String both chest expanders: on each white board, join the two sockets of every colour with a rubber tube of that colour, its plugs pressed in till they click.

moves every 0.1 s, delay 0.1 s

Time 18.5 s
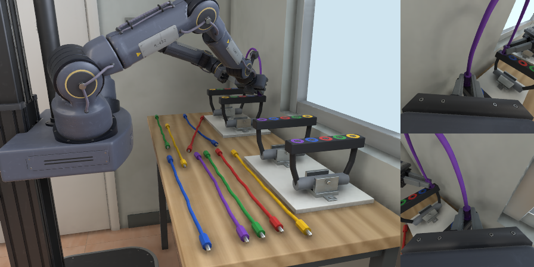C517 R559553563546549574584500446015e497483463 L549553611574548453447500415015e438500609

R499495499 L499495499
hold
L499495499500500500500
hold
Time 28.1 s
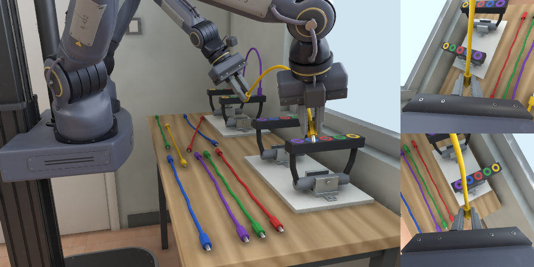C517 R555543398522589539597484481015e467466383 L537543484558578474424539448015e452449534

R527488522517507497500 L533488496483497491500
R528490524517507496500 L533489495483497492500
R528492524517507496500 L533492494483497493500
R527493523517506497500 L533493494483496494500
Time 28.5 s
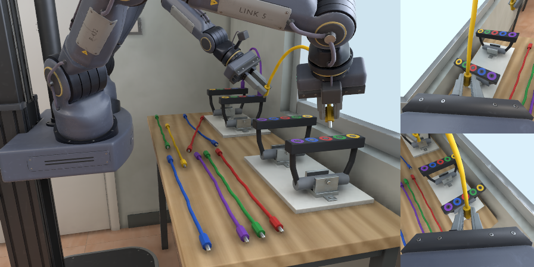C517 R567538407531576557594486467015e473473381 L551538482568561460431534436015e458453537

R527494524517506497500 L534494493482496494500
R526496523516507497500 L532496493482495495500e523524500
R525498523516507497500 L530498493482495496500e521524496
R523498523515506497500 L529499492483495496500e521525494
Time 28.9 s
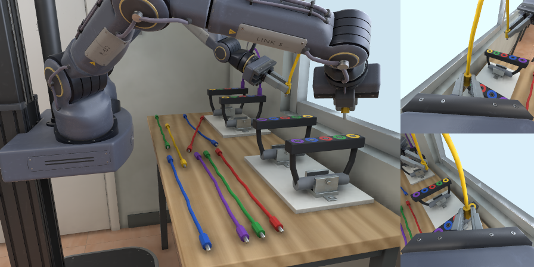C517 R579536417540558571589492456015e479483380 L566536479575544450438520424015e468463539

R522500524515506497500 L528500491483494497500e521527493
R519500522514506497500 L524500491484494498500
R511500513509504498500 L514500494489496499500
hold
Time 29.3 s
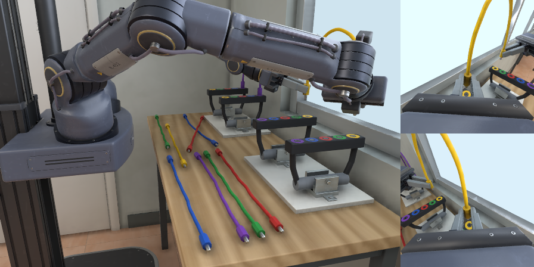C517 R589537426549540578585499447015e485493379 L579536474580528448445503417015e476473536

R498498501
hold
hold
hold
hold
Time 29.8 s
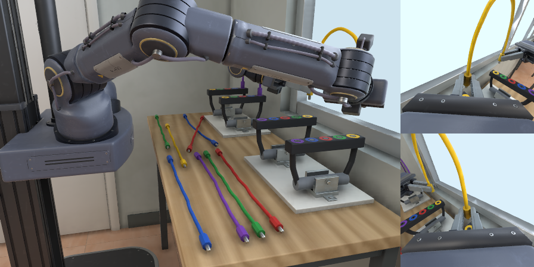C517 R590537427550538578584500446015e485494379 L580537474581526448446500416015e477474535

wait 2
R497517500 L497517500
R496533499 L497533500
R498532498 L498532500
R499517500 L499517500
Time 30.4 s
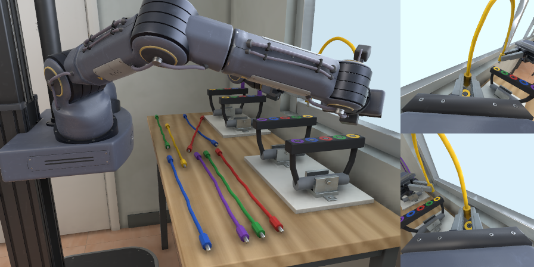C517 R590544427550538578584500446015e485498378 L579544474581526448446500416015e479478534

R498511501 L498511501
R498512501 L498512501
R498517500499500501500 L499517501500500502500
R498523501498500502500 L498525501501500504500
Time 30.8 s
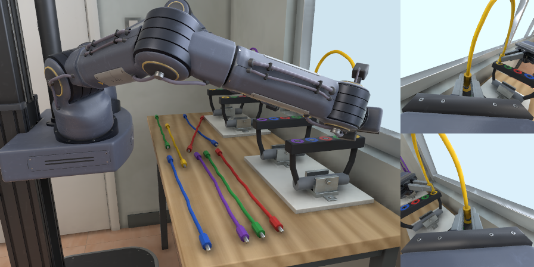C517 R590550426550538578584500446015e486502377 L579550474581526448446500416015e481482533

R498526501 L498528501502500505500
R499528501497499504500 L498531500503500506500
R499526501 L498532500
R499524501496499504500 L498528500
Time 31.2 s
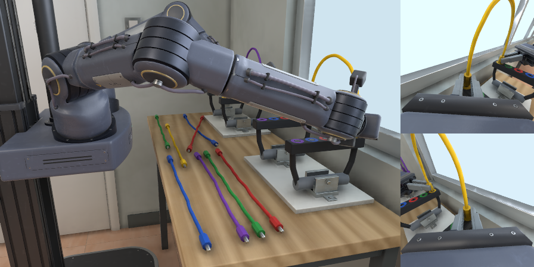C517 R590553426551536578584499446016e487506378 L579552474582524448446500416015e482485533

R499516501497499503500 L498517500502500505500
R499506501498500502500 L498508500502500503500
R499501501499500502500 L498502500
R499497501 L498498500501501502500
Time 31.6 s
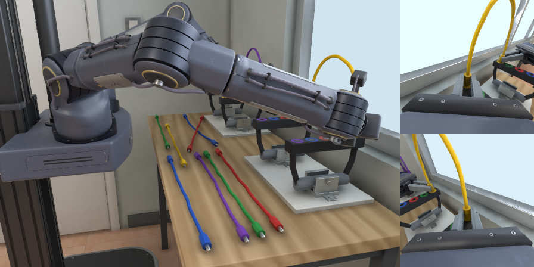C517 R590553426551536578584500446015e487505377 L579552474582524448447500415015e482485533

R499496501 L498497500
R498496501500500500500 L498497501500500500500
hold
hold
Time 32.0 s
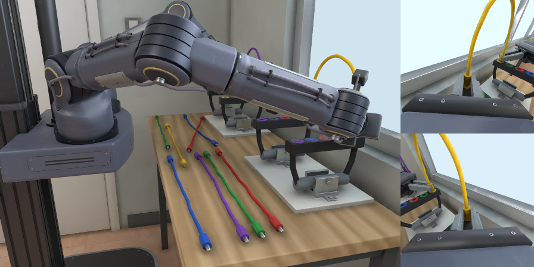C517 R590553426550537578584501446015e486504377 L580552474581526448446500416015e482484533

R498498501
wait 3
R498498501500500500512 L498497501500500500512
hold
hold
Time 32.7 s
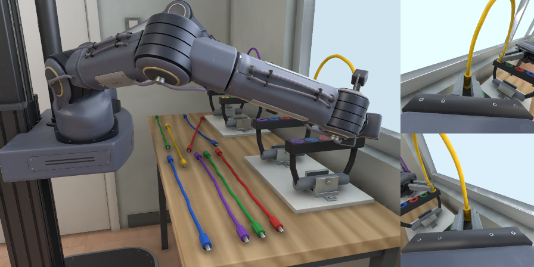C517 R590553426550537578584500446015e486504377 L580552474581526448446500416015e482483533

hold
R498500499
R496497495 L493500504500500500500
R492492489499500500513 L485497509500500500513
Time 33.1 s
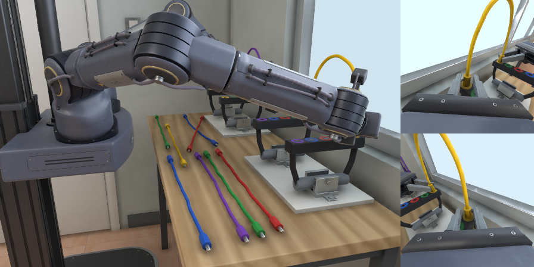C517 R589553426550537578584501446027e486503377 L579552474581526448446500416027e481483533

R484492485494498500500 L472495510505502503500
R478495483488495502500 L461496508511504508500
R474498484484494503500 L454496505514505510500
R472499484483494503500 L453497505515505511500
